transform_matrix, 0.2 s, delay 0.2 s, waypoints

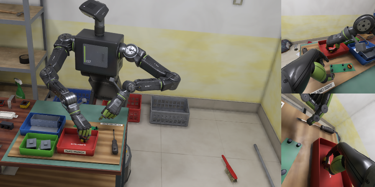R 609 113 33, 20 -3 -98, 34 94 4, 11, tips 16 30 124, 16 66 125, 7 45 63, -10 43 56, -22 42 51. L 462 167 99, 6 -61 -79, -100 -10 0, 27, tips 15 -18 125, 15 -77 126, 6 -44 74, -10 -40 66, -22 -39 60. Base. Camera 1926 641 1165, -85 -15 -51, -22 97 7
right matrix: -0.918 0.343 0.198 0.609 0.343 0.939 -0.035 0.113 -0.198 0.036 -0.980 0.033; gripper: 0.011; thumb: 0.016 0.030 0.124; index: 0.016 0.066 0.125; middle: 0.007 0.045 0.063; ring: -0.010 0.043 0.056; little: -0.022 0.042 0.051
left matrix: 0.078 -0.995 0.062 0.462 -0.785 -0.100 -0.612 0.167 0.615 0.000 -0.789 0.099; gripper: 0.027; thumb: 0.015 -0.018 0.125; index: 0.015 -0.077 0.126; middle: 0.006 -0.044 0.074; ring: -0.010 -0.040 0.066; little: -0.022 -0.039 0.060
base: 0.000 0.000 0.000

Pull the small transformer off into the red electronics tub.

right matrix: -0.918 0.343 0.198 0.609 0.343 0.939 -0.035 0.112 -0.197 0.036 -0.980 0.032; gripper: 0.016; thumb: 0.016 0.025 0.124; index: 0.017 0.070 0.126; little: -0.021 0.042 0.051
left matrix: 0.070 -0.996 0.058 0.463 -0.781 -0.091 -0.618 0.167 0.621 -0.002 -0.784 0.099; gripper: 0.028; index: 0.015 -0.077 0.125; middle: 0.006 -0.043 0.075; ring: -0.011 -0.040 0.066; little: -0.021 -0.039 0.060
